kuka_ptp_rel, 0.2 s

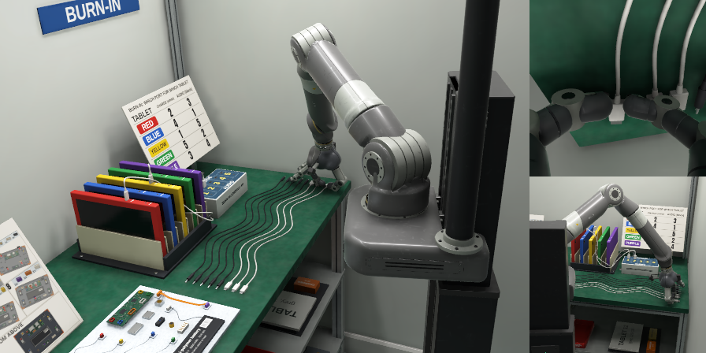R joints 50 55 -25 94 28 27 -74, 268 -614 7, -1 -26 -97, 90 -42 10, 9, tips 0 -17 158, 30 122 160, 0 15 161, -30 125 157. Torso joints 785. Base. Camera 108 1139 854, 19 -89 -41, -98 -19 -6

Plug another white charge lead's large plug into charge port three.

PTP_REL {A1 1.65, A2 -1.32, A3 1.86, A4 1.24, A5 1.14, A6 -1.82, A7 -1.31}
GRIP(0.0)
SET_thumb({thumb_x 0.0, thumb_y 5.2, thumb_z -3.6})
SET_index({index_x 0.0, index_y -6.6, index_z 6.0})
SET_middle({middle_x 0.0, middle_y -7.8, middle_z -4.0})
SET_ring({ring_x 0.0, ring_y -5.9, ring_z 5.8})
